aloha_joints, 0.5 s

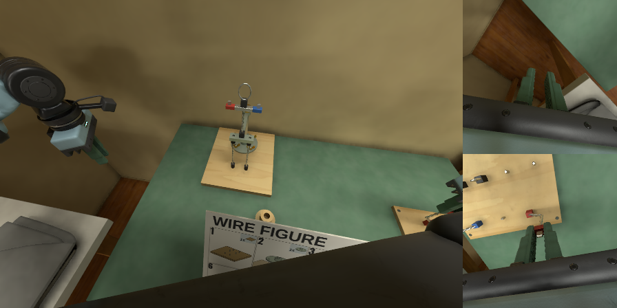R joints 133 116 -107 121 -101 90 27, 262 -575 108, -2 -6 -100, 36 93 -6, 14. L joints 125 49 -96 97 93 -88 -33, 538 281 161, -1 0 -100, -99 -17 1, 17. Torso joints 367. Base. Head -10 52. Camera 202 -13 529, 61 -11 -79, -17 -98 0
[2.177, 0.861, -1.675, 1.688, 1.627, -1.534, -0.579, 0.15, 2.318, 2.018, -1.873, 2.104, -1.761, 1.564, 0.472, 0.13, 0.367, 0.000, 0.000, 0.000, -0.174, 0.907]

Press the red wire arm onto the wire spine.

[2.178, 0.861, -1.675, 1.687, 1.627, -1.535, -0.580, 0.15, 2.372, 1.940, -1.784, 2.226, -1.669, 1.704, 0.656, 0.00, 0.366, 0.000, 0.000, 0.000, -0.174, 0.907]
